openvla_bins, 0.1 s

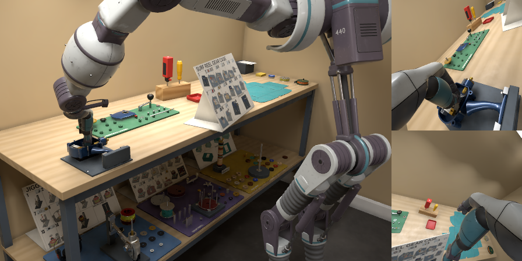R 165 -631 1654, -3 93 37, -43 -35 83, 119, tips 21 -14 152, 30 130 154, 6 130 155. L -379 39 1293, -1 90 44, 22 43 -88, 0, tips 20 -52 153, 25 -68 155, 9 -56 79. Base. Camera 584, 3 -93 -37

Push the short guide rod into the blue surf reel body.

128 128 128 128 128 128 255 128 128 128 128 128 128 128 128 128 128 126 127 128 128 128 0 128 129 128 128 127 128 128 128 128 128 128 128
